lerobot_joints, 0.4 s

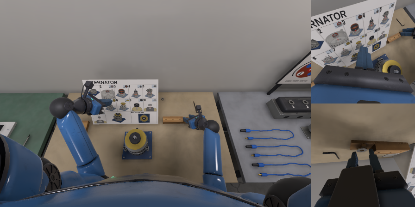R joints 6 -7 97 28 -58 136, 518 -169 36, 57 35 -74, -51 86 0, 34. L joints 29 -3 136 39 -104 139, 456 264 267, 59 -38 -71, -53 -85 1, 0. Torso joints 787. Base. Camera 100 5 849, 53 4 -84, 8 -100 0
{"right_j1.pos": 5.7, "right_j2.pos": -6.8, "right_j3.pos": 97.4, "right_j4.pos": 28.1, "right_j5.pos": -58.2, "right_j6.pos": 135.5, "right_grip.pos": 36, "left_j1.pos": 28.5, "left_j2.pos": -2.8, "left_j3.pos": 135.7, "left_j4.pos": 39.3, "left_j5.pos": -103.5, "left_j6.pos": 139.2, "left_grip.pos": 0, "t1.pos": 786.6, "forward.pos": 0.0, "left.pos": 0.0, "turn_left.pos": 0.0}

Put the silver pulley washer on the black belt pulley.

{"right_j1.pos": 5.6, "right_j2.pos": -6.8, "right_j3.pos": 96.5, "right_j4.pos": 28.2, "right_j5.pos": -57.2, "right_j6.pos": 135.3, "right_grip.pos": 36, "left_j1.pos": 28.5, "left_j2.pos": -2.7, "left_j3.pos": 135.6, "left_j4.pos": 39.3, "left_j5.pos": -103.5, "left_j6.pos": 139.1, "left_grip.pos": 0, "t1.pos": 786.6, "forward.pos": -0.1, "left.pos": 0.1, "turn_left.pos": 0.0}
